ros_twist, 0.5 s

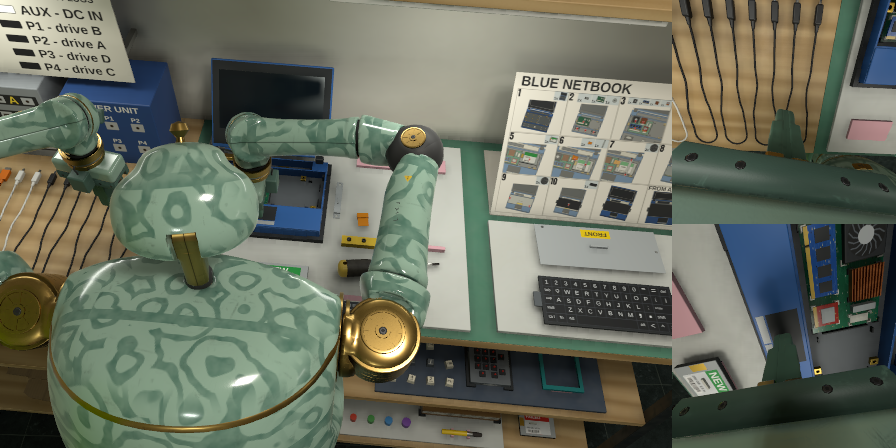R 466 1 892, 0 1 -100, 100 0 0, 0. L 406 268 970, 6 0 -100, -18 -98 -1, 0. Base. Camera -261 -186 1842, 60 2 -80, 8 -100 3

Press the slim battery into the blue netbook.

right_twist: {linear: {x: 0.000, y: 0.000, z: 0.009}, angular: {x: 0.00, y: 0.00, z: 0.00}}
right_gripper: {position: 0.000}
left_twist: {linear: {x: 0.000, y: 0.000, z: 0.000}, angular: {x: 0.00, y: 0.00, z: 0.00}}
left_gripper: {position: 0.000}
cmd_vel: {linear: {x: 0.000, y: 0.000}, angular: {z: 0.000}}
